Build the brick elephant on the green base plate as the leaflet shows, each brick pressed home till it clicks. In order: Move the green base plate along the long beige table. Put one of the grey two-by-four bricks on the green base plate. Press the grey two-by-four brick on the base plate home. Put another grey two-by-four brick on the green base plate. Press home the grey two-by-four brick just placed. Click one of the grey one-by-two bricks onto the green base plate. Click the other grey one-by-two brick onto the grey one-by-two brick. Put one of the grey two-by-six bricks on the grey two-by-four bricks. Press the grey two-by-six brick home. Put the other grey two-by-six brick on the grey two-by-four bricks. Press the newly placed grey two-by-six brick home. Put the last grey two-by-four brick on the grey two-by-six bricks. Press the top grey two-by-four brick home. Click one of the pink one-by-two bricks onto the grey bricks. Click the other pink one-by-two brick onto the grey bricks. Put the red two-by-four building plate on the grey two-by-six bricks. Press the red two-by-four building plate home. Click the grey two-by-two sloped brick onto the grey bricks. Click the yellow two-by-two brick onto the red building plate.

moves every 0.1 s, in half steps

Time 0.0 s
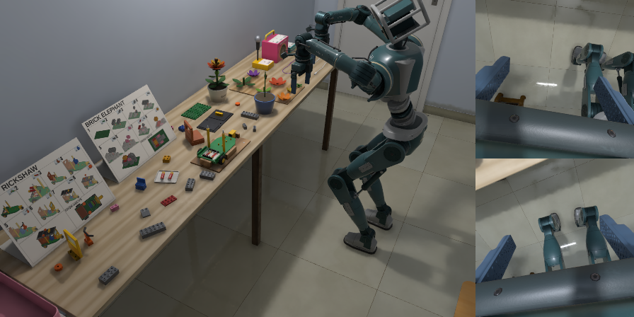C536 R605731790500600500561500579110e665687833 L568722688500600500561500579110e618680633

hold
R500494500 L500494500
R500482500e500482500 L500482500e500482500
R500466500e500464500 L500466500e500464500
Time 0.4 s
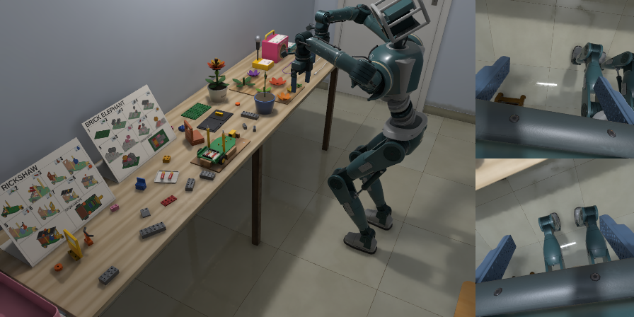C536 R605729790500600500561500579110e665686833 L568719688500600500561500579110e618678633

R500452500e500452500 L500452500e500454500
R500444500e500452498 L500446500e500452502
R500448500e500454498 L500448500e500454502
R500458500e500458500 L500456500e500456500
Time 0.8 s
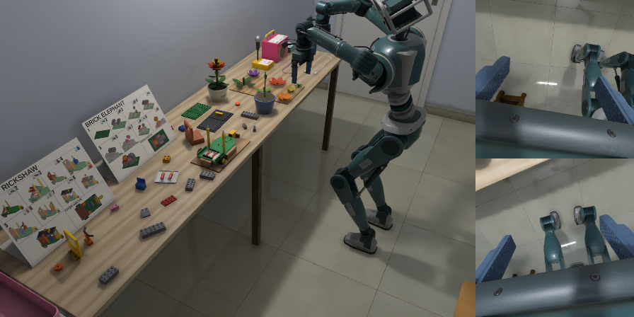C536 R605718790500600500561500579110e665676832 L568709688500600500561500579110e618668633

R500460500e500458500 L500458500e500458500
R500462500e500460502 L500464500e500460498
R500474500e500466502 L500476500e499466498
hold
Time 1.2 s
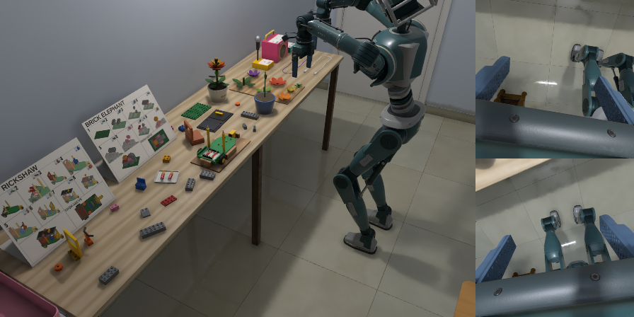C536 R605711790500600500561500579110e665668833 L568702688500600500561500579110e618660633

hold
hold
hold
hold
B500501501
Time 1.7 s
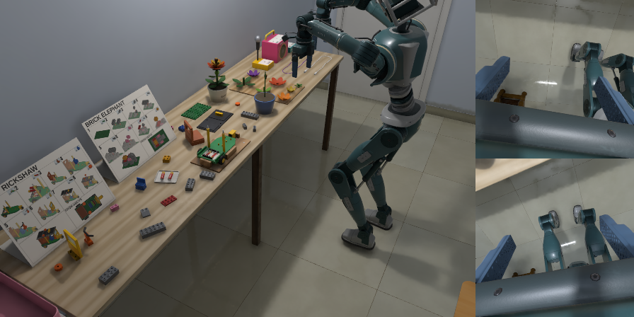C536 R605712790500600500561500579110e665667833 L568702688500600500561500579110e618660633

B502503503
B504507507
B507512512
B509517517
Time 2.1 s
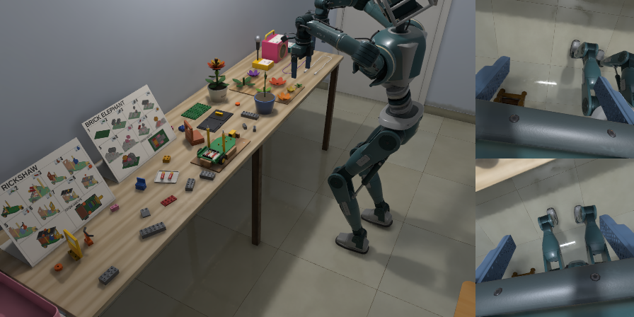C536 R602712787500600500560500580110e661667831 L566702685500600500560500580110e617660631

B510520521
B512524524
B514527527
B516531531
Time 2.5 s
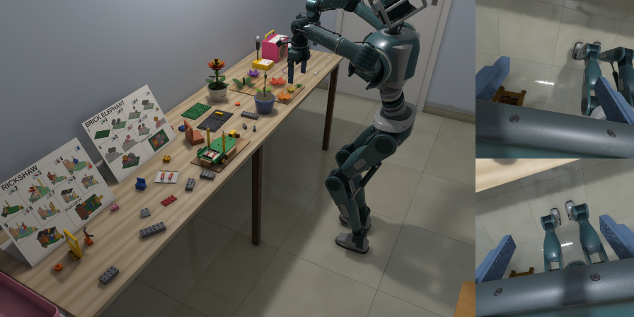C536 R588711776500600500554500584110e644667824 L560702672500600500554500584110e614660621

B517533534
B518536536
B519538538
B519539539
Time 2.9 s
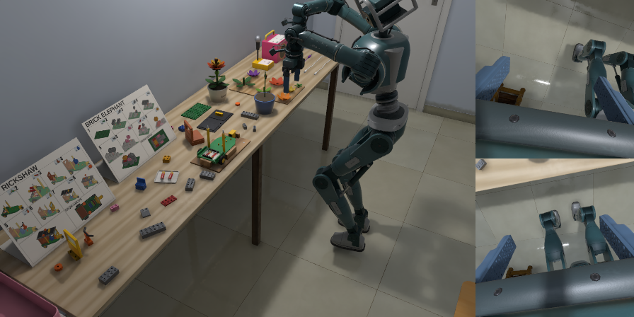C536 R570712758500600500545500589110e620667811 L552702651500600500545500589110e612660606

B520540540
B520540541
B520541542
B520540541
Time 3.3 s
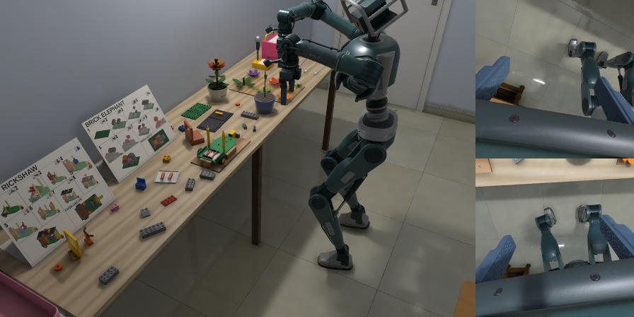C536 R550712734500600500534500594110e595667793 L546702626500600500534500594110e610660589

B520539539
B519538538
B518536536
B517534534
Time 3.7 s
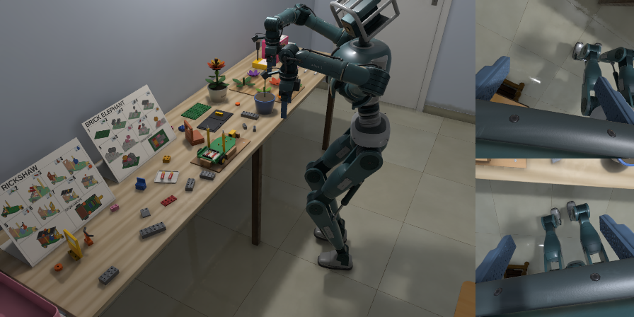C536 R537712713500600500525500597110e573667774 L543702605500600500525500597110e611660572

B516531532
B514528529
B513524525
B511521521
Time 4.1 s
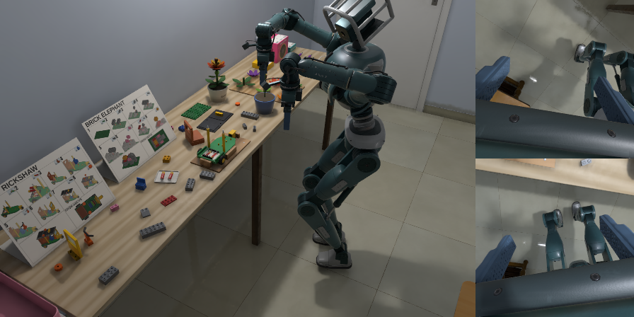C536 R526712691500600500515500599110e557667758 L542702584500600500515500599110e613660560

B509517517
B506513513
B504508509
B502504504
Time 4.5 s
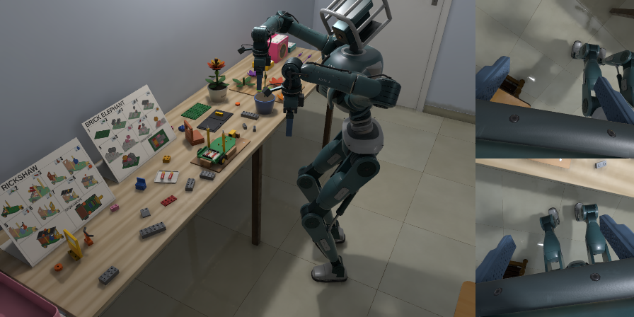C536 R522712681500600500511500599110e551667749 L542702575500600500511500599110e614660554

B504503504
B511505511
B521510522
B530516532
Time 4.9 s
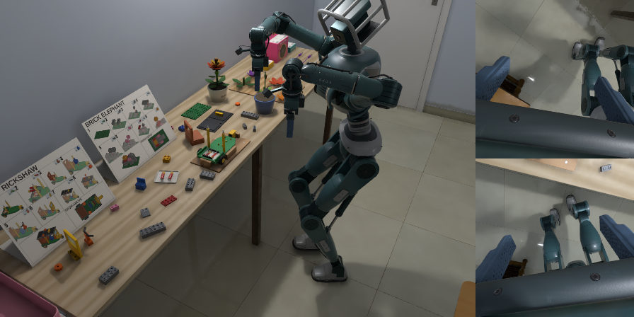C536 R518711677500600500508500600110e544667745 L542702572499600500508500600110e613660552

B539522541
B546526549
B552530556
B556533560
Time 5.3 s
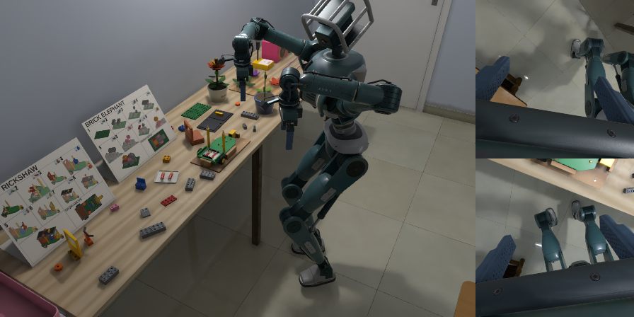C536 R499711653500600500494500600110e516667725 L537702552500600500494500600110e611660543

B559534564
B561535566
B560535566
B559534563
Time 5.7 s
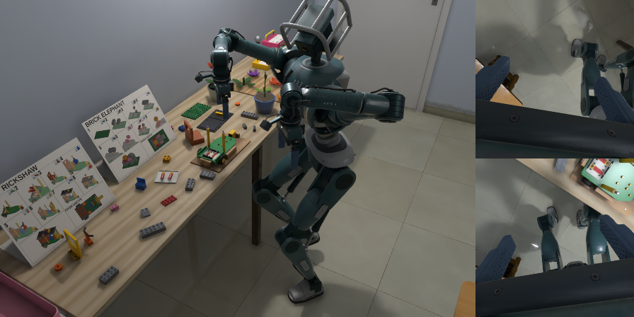C536 R482712622500600500478500598110e483667691 L536702529500600500478500598110e611660530

B555532559
B550529554
B543525547
B536520539
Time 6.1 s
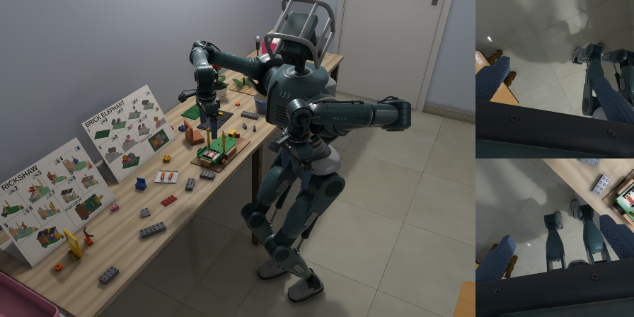C536 R469712583500600500461500592110e461667657 L539702502500600500461500592110e612660519

B528515530
B519510520
B509504510
hold
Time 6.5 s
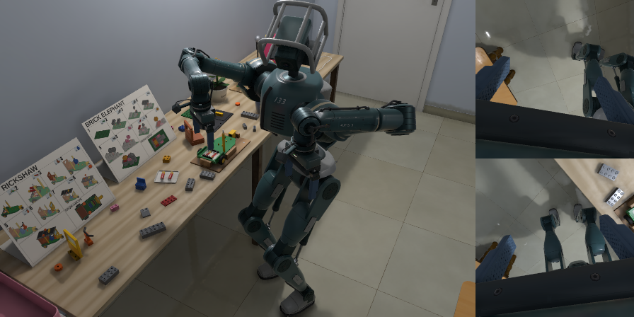C536 R466712570500600500455500589110e453667643 L542703493500600500455500589110e613660514

hold
hold
hold
hold
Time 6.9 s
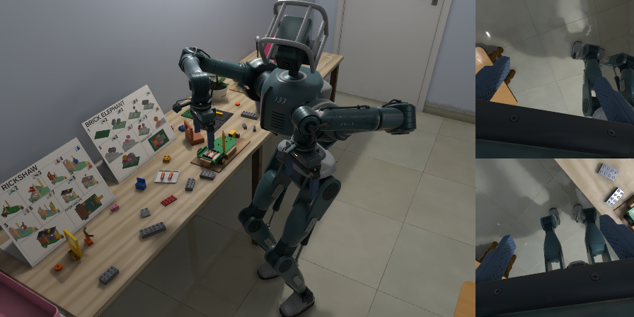C536 R466712570500600500455500589110e453667643 L542702493500600500455500589110e613660515

hold
R498508524500508500500
R493518550500518500500
R488528579500528500500
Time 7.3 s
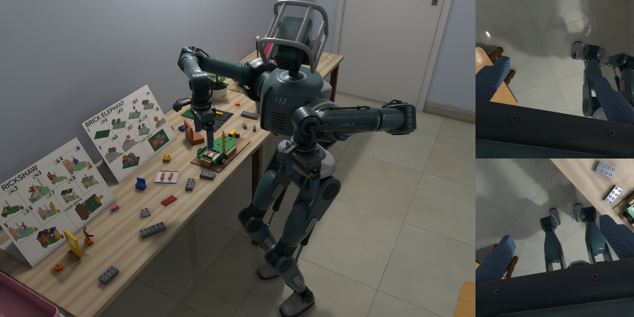C536 R466713575500600500460500592110e451668648 L542702493500600500455500589110e613660515

R486532595500534500500
R483534605500538500500
R483536605500538500500e489510609
R485538608500538500500
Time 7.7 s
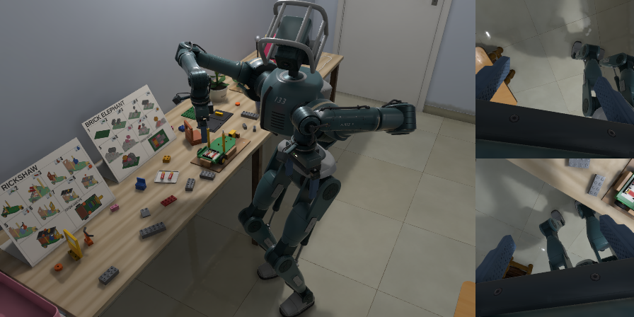C536 R463720596500600500485500599110e447670669 L542702493500600500455500589110e613660515

R485536606500538500500
R485536606502540500500
R483536605502540499500
R483536607502538499500
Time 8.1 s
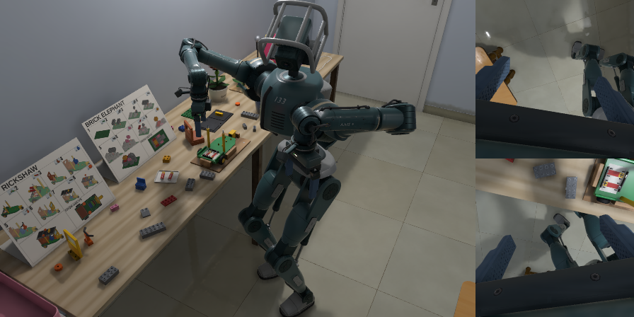C536 R460728618500600500513500599110e449676692 L542702493500600500455500589110e613660515

R485536608500538500500e539534613
R485536608500538500500
R485536606502538500500
R485538608502538500500
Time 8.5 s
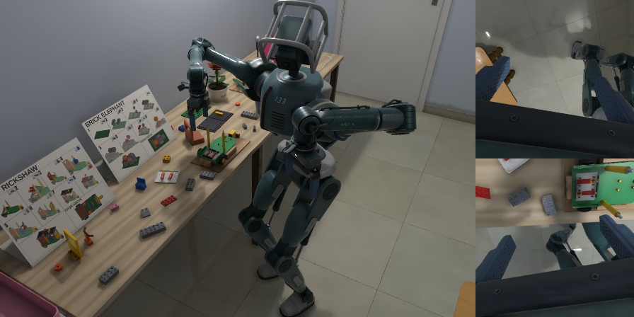C536 R457736640500600499540501592110e458685715 L542702493500600500455500589110e613660515

R485536608502538500500
R485536608502538500500
R485536608502538500500
R485536608502538500500
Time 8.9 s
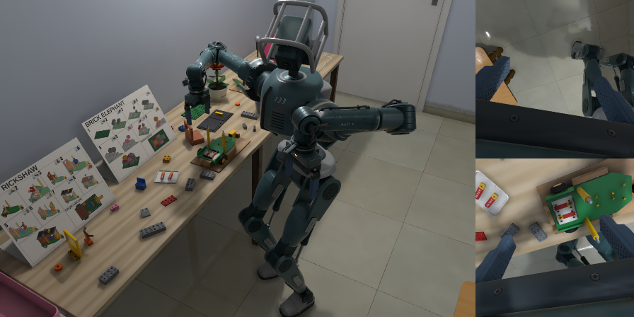C536 R454744662500600500563500578110e476696733 L542702493500600500455500589110e613660515

R485536608502538500500
R485536608500538500500e601544542
R485536608500538500500e595546531
R485536606502538500500
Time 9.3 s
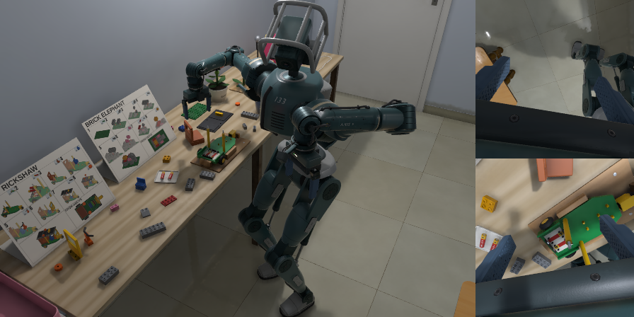C536 R452750682500600499580500560110e497706743 L542702493500600500455500589110e613660515

R485536606502538500500
R485534608502538500500
R485534608500538500500e557518504
R485536606500540500500e547518502
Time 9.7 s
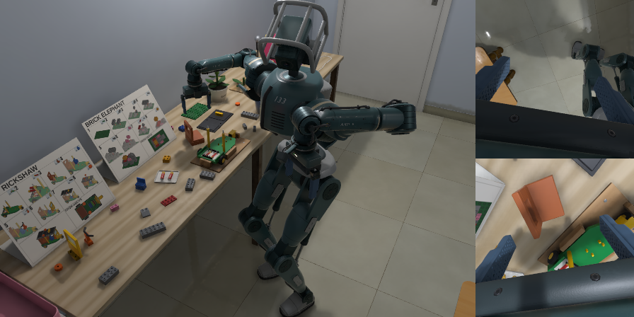C536 R449758704500600500593500536110e512710745 L542702493500600500455500589110e613660515

R483536605502538500500e537514501
R485536606502538500500e529504501
R485536606501538502500e521506499
R485536606500538502500e511506499
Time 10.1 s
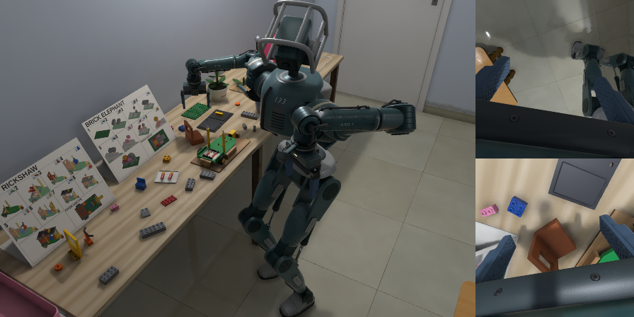C536 R445767729500600500600500505110e518713745 L542702493500600500455500589110e613660515

R483536605500538500500e502508499
R483536605500538500500e490504499
R483534605502538500500e482502499
R484534603502538500500e476500498
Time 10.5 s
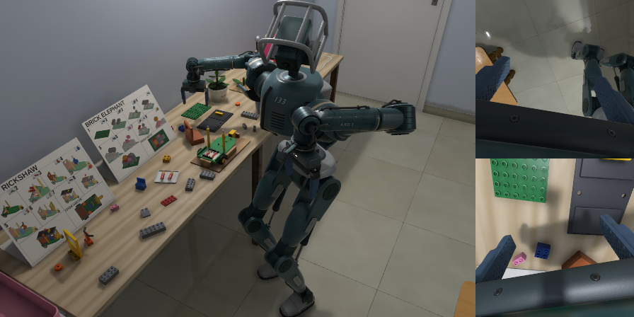C536 R443774751501600499597499478110e517714745 L542702493500600500455500589110e613660515

R482534601501538502500e468498498
R484536595501534502500e462500496
R486538587501530502500e456504495
R488536563500522500500
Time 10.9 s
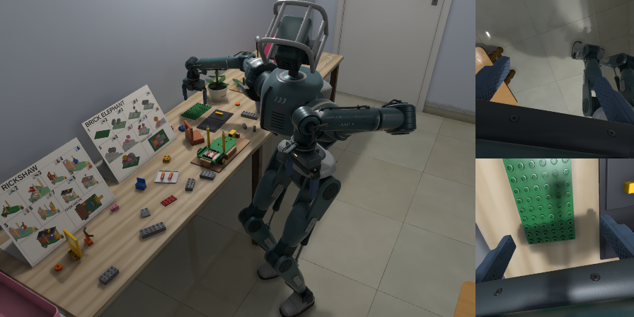C536 R441781769500600500590500457110e509714744 L542702493500600500455500589110e613660515

R491534537500514500500
R492520515
R495506503501502502500
hold
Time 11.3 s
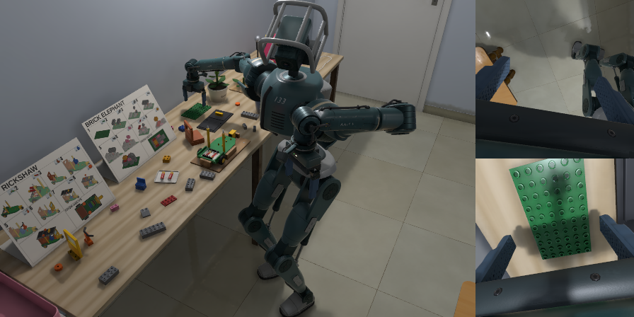C536 R439787776500600500586500449110e504714744 L542702493500600500455500589110e613660515

hold
R502518499
R504538499
R506550500500500498500
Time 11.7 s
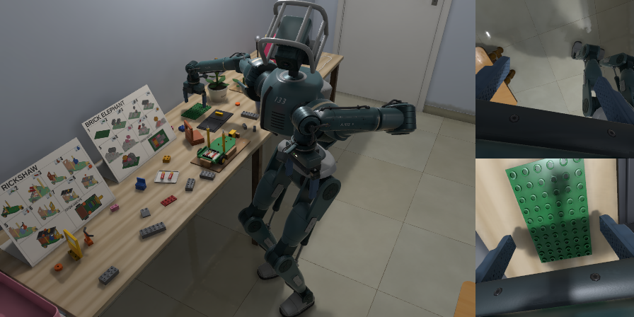C536 R440791776500600500586500448110e504715743 L542702493500600500455500589110e613660515

R504548499e491518494
R504542499
R502534499
R500518500
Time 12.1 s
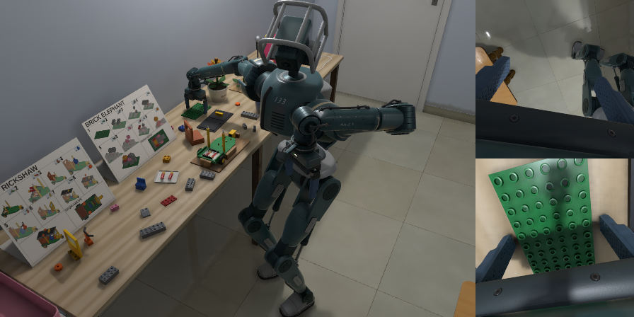C536 R441800775501600500586500448110e502718742 L542702493500600500455500589110e613660515

hold
hold
R500502500500500500460
R500502500500500500460
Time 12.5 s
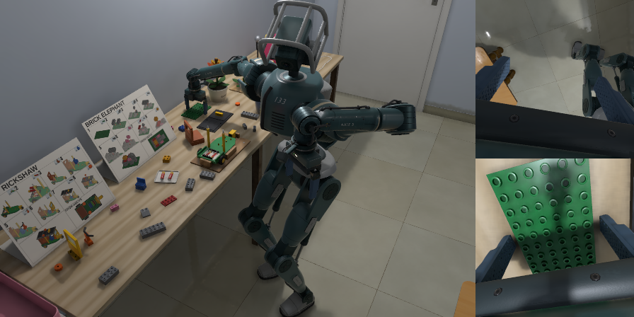C536 R441800775501600500586499448109e502718742 L542702493500600500455500589110e613660515

R500502500500500500460
R500502500500500500460
R500502502500500500490
R500502500500500500490
R500498500500500500490
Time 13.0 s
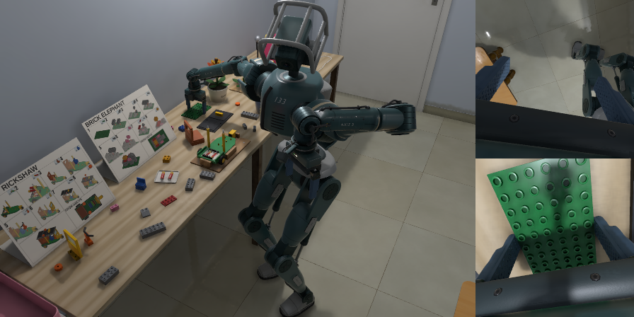C536 R441800776501600500586499448095e501718742 L542702493500600500455500589110e613660515

R500478500
R498450500
R499420498
R500404492e531482508
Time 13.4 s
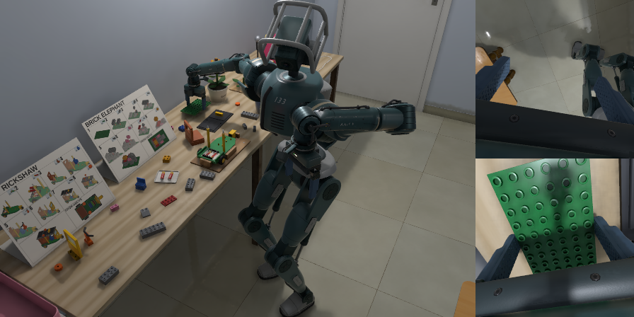C536 R440791776500600500586500448095e504714744 L542702493500600500455500589110e613660515

R501404471500494500500
R499414446500488500500
R501438418500480498500
R499462399500476500500e526500503
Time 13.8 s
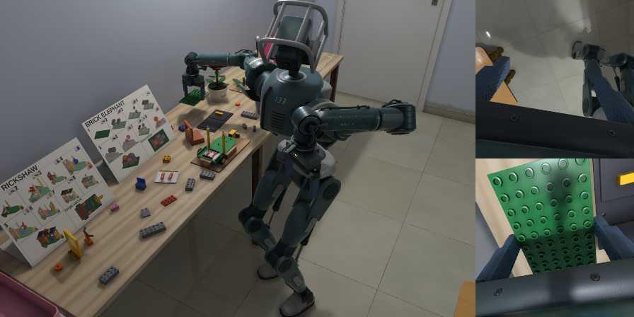C536 R440773765500600501590500455095e512711745 L542702493500600500455500589110e613660515

R499482390498474500500e518506501
R498490388498472500500e508504500
R498496386499472498500e500500500
R498496386498472500500e492498500
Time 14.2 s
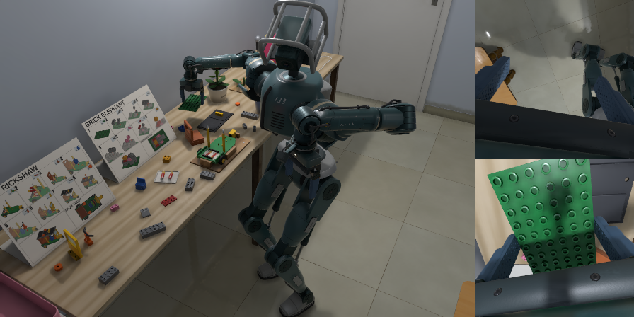C536 R440770743500600501596500473095e514712745 L542702493500600500455500589110e613660515

R498496386498472500500e484494500
R498496386498472500500e473492499
R498496386498474500500e466492497
R498496386498474500500e456490495
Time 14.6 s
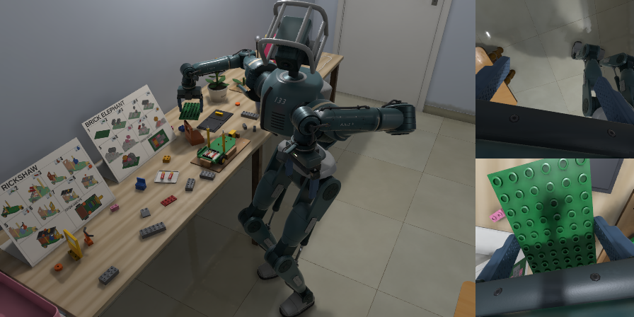C536 R439769719500600500600500493095e509711745 L542702493500600500455500589110e613660515

R498494388500472500500e448486493
R500494388500472500500e437482488
R498494388498472500500
R498494388498474500500
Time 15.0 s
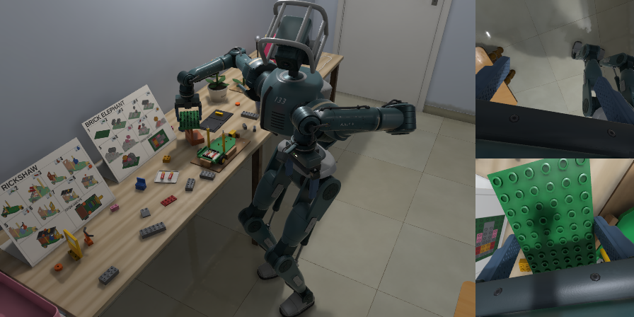C536 R439768696500600501599500513095e497707743 L542702493500600500455500589110e613660515

R500494388498474500500
R500494388498472500500
R498494386498472500500
R498494386498472500500
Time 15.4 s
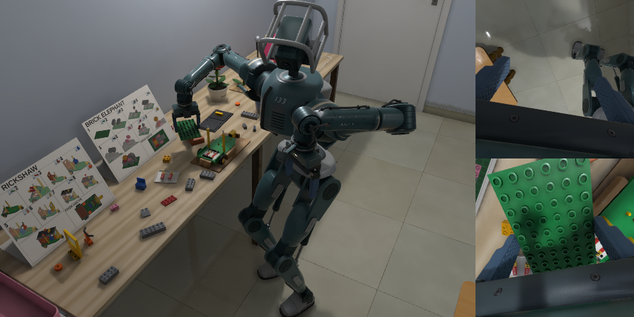C536 R439767673500600500595499532095e478699735 L542702493500600500455500589110e613660515

R500494386500474500500e409460429
R500494388500474500500e413458420
R498492388498472500500
R499496390498472500500
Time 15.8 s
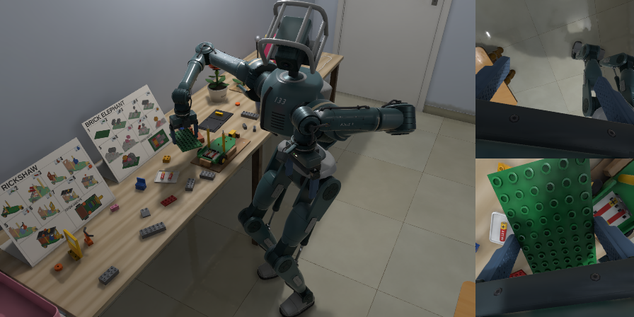C536 R438765650501600501587499550095e460691718 L542702493500600500455500589110e613660515

R501504393498474500500
R501514401498476500500
R499532417498480501500
R499548438498486501500
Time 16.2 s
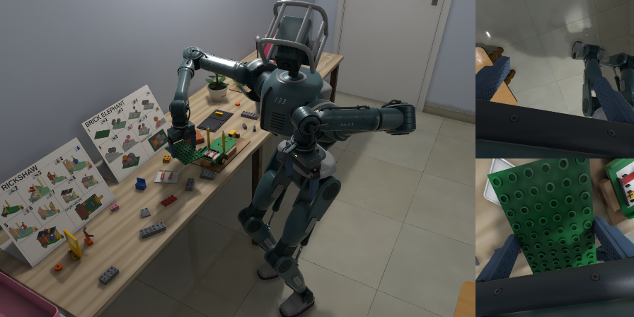C536 R438768629501600501577499564095e448690699 L542702493500600500455500589110e613660515

R499554465498492500500
R499548487
R500528500
R500510500
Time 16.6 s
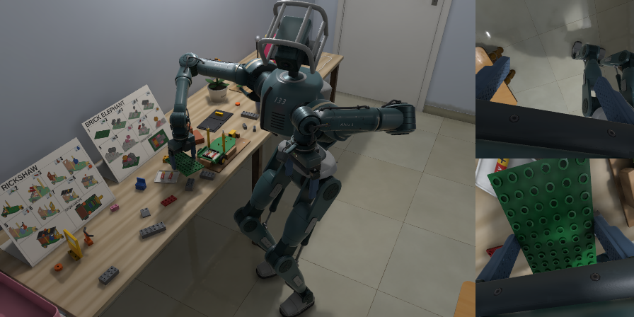C536 R438778625501600500575499567095e446694693 L542702493500600500455500589110e613660515

hold
hold
hold
B502502497
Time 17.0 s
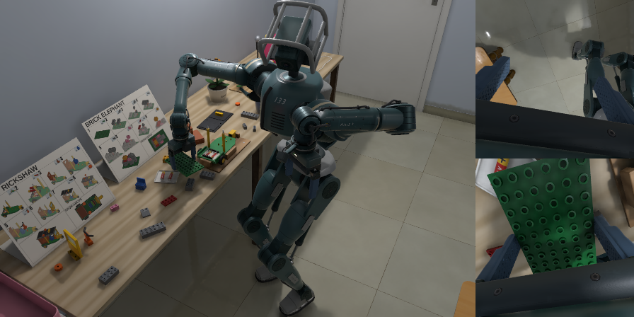C536 R438778625501600500575500567095e446694693 L542702493500600500455500589110e613660515

B506506493
B511512487
B516517482
B521521478
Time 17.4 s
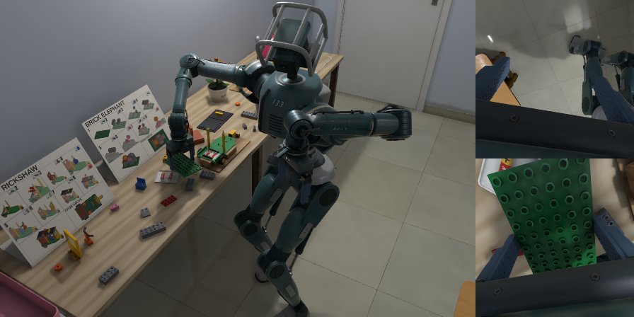C536 R436778623501600500577500563095e446694691 L534702487500600500459500591110e608660507

R500500500 B526524474
Re499492496 B529527469
B532531465
B535533463
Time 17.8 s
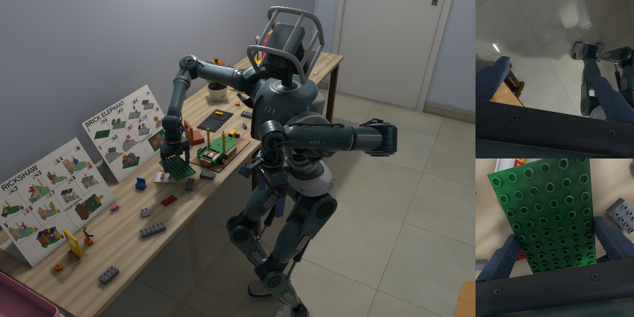C536 R431778618501600500582500557095e447693685 L519702476500600500466500594110e592660488

B537535461
B539537459
B540538457
B540538457
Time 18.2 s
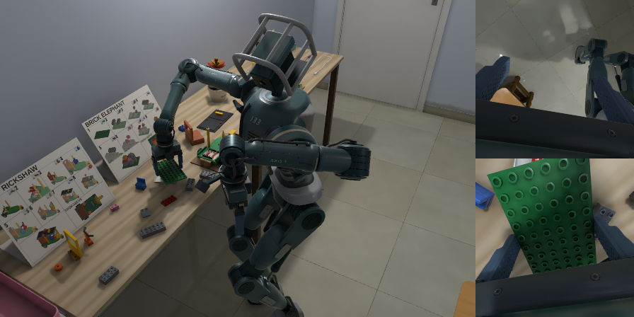C536 R423778612501600500589500546095e447693677 L490702458500600500479500598110e568660464

B539537458
B538536460
B537534461
B535532463
